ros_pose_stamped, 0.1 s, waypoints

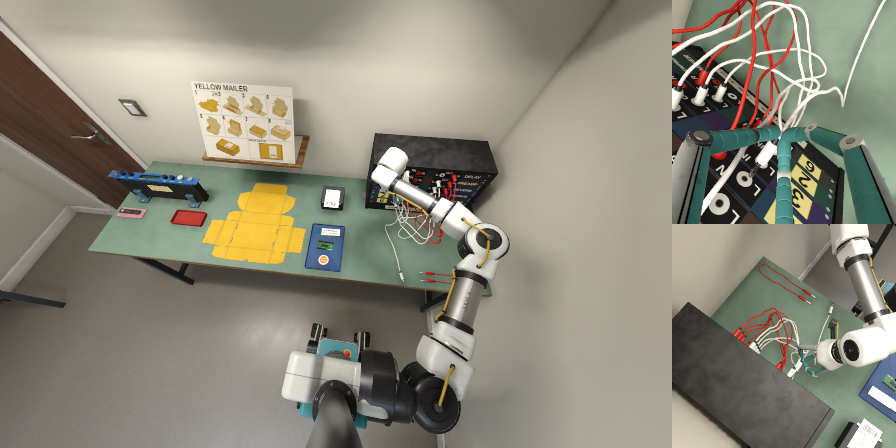R 724 -188 1038, 19 -32 -93, -11 93 -34, 0, tips 0 -11 199, 3 1 199, -4 2 201. Base. Camera 78 4 1859, 50 8 -86, 16 -99 0
pose: {position: {x: 0.7243, y: -0.1882, z: 1.0380}, orientation: {x: -0.069, y: 0.979, z: -0.169, w: 0.087}}
gripper: {position: 0.0000}
thumb: {thumb_x: 0.0000, thumb_y: -0.0111, thumb_z: 0.1986}
index: {index_x: 0.0026, index_y: 0.0015, index_z: 0.1989}
middle: {middle_x: -0.0037, middle_y: 0.0022, middle_z: 0.2013}
base: {forward: 0.0000, left: 0.0000, turn_left: 0.000}

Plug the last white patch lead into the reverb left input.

pose: {position: {x: 0.7237, y: -0.1880, z: 1.0379}, orientation: {x: -0.067, y: 0.979, z: -0.169, w: 0.087}}
gripper: {position: 0.0417}
thumb: {thumb_x: 0.0000, thumb_y: 0.0129, thumb_z: 0.1886}
index: {index_x: -0.0276, index_y: -0.0159, index_z: 0.1818}
middle: {middle_x: 0.0313, middle_y: -0.0184, middle_z: 0.1804}
base: {forward: -0.0001, left: 0.0001, turn_left: 0.000}
